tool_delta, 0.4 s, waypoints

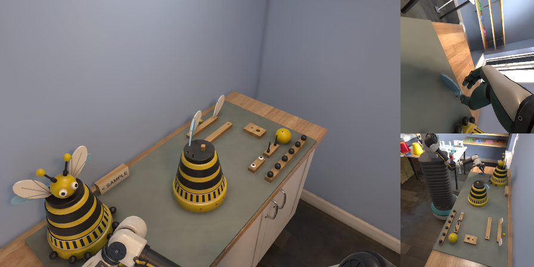R -314 852 372, -48 85 21, -44 -3 -90, 22, tips 15 29 124, 24 65 125, 6 65 125, -10 40 66, -21 39 60. Base. Camera 928, -1 63 77, 100 1 0

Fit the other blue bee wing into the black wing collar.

R499499501500500500499t500500500i500500500m500500500r500500500l500500499 B500500500
